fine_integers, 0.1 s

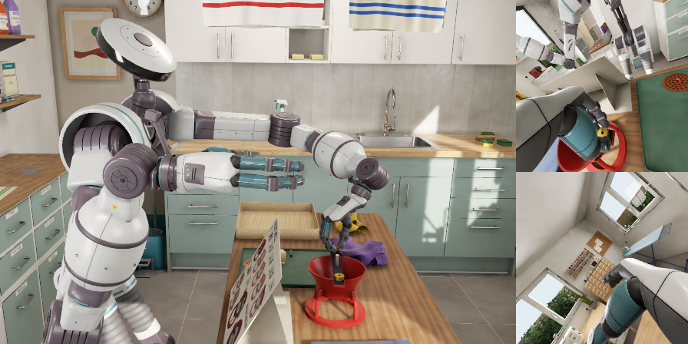R 549 -598 1393, 79 61 -6, 61 -79 3, 119, tips 21 -14 152, 30 130 154, 6 130 155. L 692 27 983, 1 -2 -100, 81 58 0, 17, tips 23 -38 153, 34 -74 155, 8 -76 154. Base. Camera 640 -1474 1612, -13 96 -26, 99 13 1
54925,-59830,139332,-19070,-6766,-18122,11900,2130,-1356,15192,2994,12957,15361,575,13025,15452,69178,2747,98271,14327,27807,-162,1689,2298,-3751,15255,3431,-7405,15453,847,-7554,15431,0,0,0

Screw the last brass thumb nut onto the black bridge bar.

54913,-59903,139260,-19055,-6762,-18122,11900,2125,-1353,15192,2996,12954,15362,572,13023,15453,69063,2594,98271,20908,23418,-70,157,2316,-4909,14999,3297,-6726,15281,836,-7170,15285,0,-12,1
